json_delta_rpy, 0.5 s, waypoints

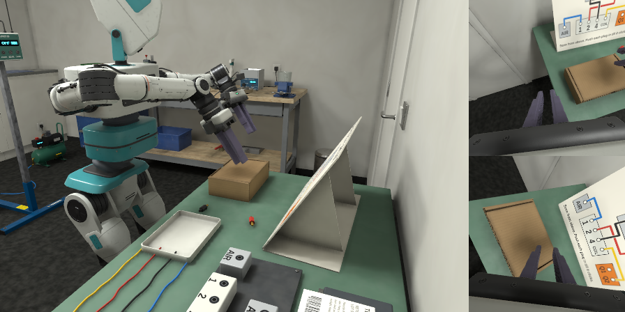R 567 -71 121, 50 13 -86, 76 -53 37, 30. L 514 195 149, 57 -10 -82, -17 -99 0, 18. Base. Camera 913 -985 479, -35 87 -33, 93 37 0

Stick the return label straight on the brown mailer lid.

{"right": {"position": {"x": 46.4, "y": -95.0, "z": 9.8}, "rotation": {"roll": 22.8, "pitch": 2.4, "yaw": -23.4}}}
